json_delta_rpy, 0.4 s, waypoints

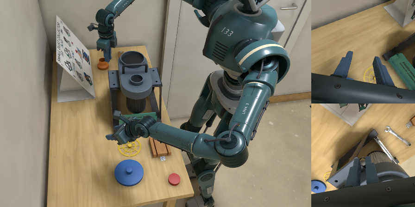R 525 -237 258, 0 0 -100, -50 -86 0, 12. L 550 153 186, 51 -51 -69, -71 -71 0, 45. Base. Camera 598 860 1084, -20 -67 -72, -97 22 6

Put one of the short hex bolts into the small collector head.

{"right": {"position": {"x": -11.7, "y": 84.6, "z": -10.0}, "rotation": {"roll": -0.2, "pitch": -0.3, "yaw": 0.0}, "grip": 0.00}, "left": {"position": {"x": 0.1, "y": -0.2, "z": 0.8}}, "base": {"forward": 0.0, "left": 0.1, "turn_left": 0.0}}
